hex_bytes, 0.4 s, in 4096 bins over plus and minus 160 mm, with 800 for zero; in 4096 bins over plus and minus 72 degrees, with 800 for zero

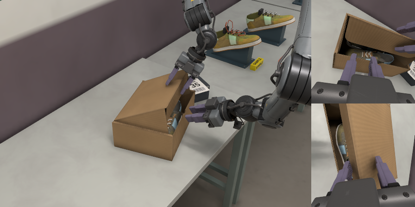R 76 726 1099, -50 85 -16, -85 -44 29, 53. L 125 746 957, -76 45 46, 40 -22 89, 30. Base. Camera 930, 0 59 81, 100 0 0

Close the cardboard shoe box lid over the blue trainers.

7AD6A88FA7957F17FB64463CABF8A36CA78A6A6AE9800800800
